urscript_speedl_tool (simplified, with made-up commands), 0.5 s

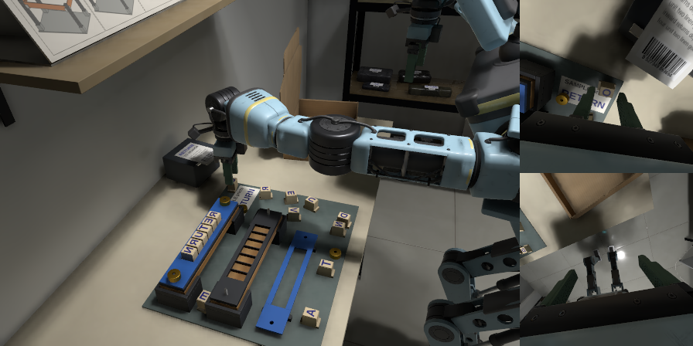R 385 419 1028, 0 100 0, 50 0 87, 110. L -104 639 891, -1 100 0, 20 0 98, 40. Base. Camera 694, -3 58 81, 100 4 0

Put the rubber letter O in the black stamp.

right: speedl(in_tool([0.000, 0.000, 0.000, 0.00, 0.00, 0.00]), a=5)
right: rq_move(0)
left: speedl(in_tool([0.000, 0.001, 0.041, 0.00, 0.00, 0.00]), a=5)
left: rq_move(162)
set_base([0.000, 0.000, 0.000])
